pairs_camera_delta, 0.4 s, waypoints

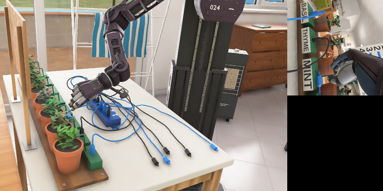R -233 36 951, -72 63 29, -34 5 -94, 19, tips 12 23 104, 20 55 106, 6 54 105, -8 34 55, -18 33 50. Base. Camera 536, 9 -91 -40

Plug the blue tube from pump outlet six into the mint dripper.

position x=+0 y=+0 z=+2 rotation rx=-1.1 ry=+1.3 rz=-0.6 grip=-1 thumb thumb_x=+0 thumb_y=+1 thumb_z=+1 index index_x=+0 index_y=-1 index_z=+0 ring ring_x=+0 ring_y=+0 ring_z=-1 little little_x=+0 little_y=+0 little_z=+0 | base forward=+0 left=+0 turn_left=+0.0
